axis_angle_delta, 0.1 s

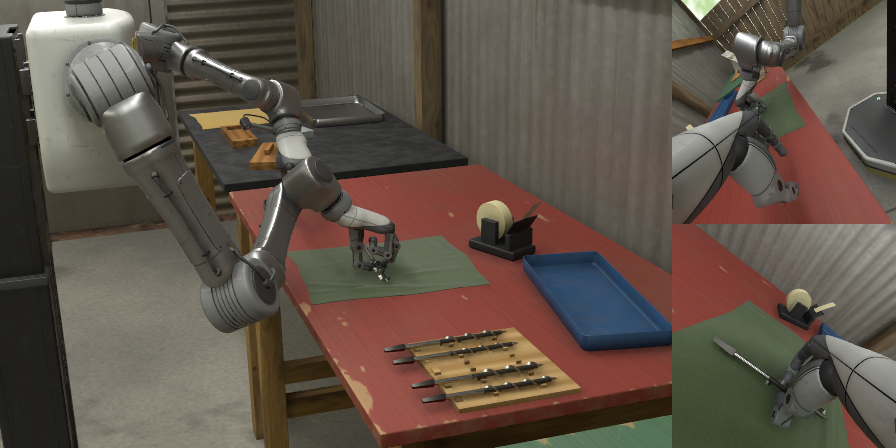R 555 -17 8, 10 -1 -100, 99 -6 10, 6, tips 17 36 122, 18 66 124, 7 49 67, -11 47 60. L 453 279 78, 0 0 -100, -11 99 0, 26, tips 14 -22 134, 17 -80 135, 7 -47 80, -10 -43 72. Base. Camera 49 -1749 680, 23 92 -31, 97 -25 -4

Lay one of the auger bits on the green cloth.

right position: -0.2 0.0 0.2; gripper: 0.5; thumb: 0.0 0.0 0.0; index: 0.0 0.0 -0.1; middle: 0.0 -0.1 0.1; ring: 0.0 -0.1 0.0
left position: 0.0 0.0 0.0; gripper: 2.6; thumb: 0.0 0.0 0.0; index: 0.0 0.0 0.0; middle: 0.0 0.0 0.0; ring: 0.0 0.0 0.0
base: 0.0 0.0 0.0
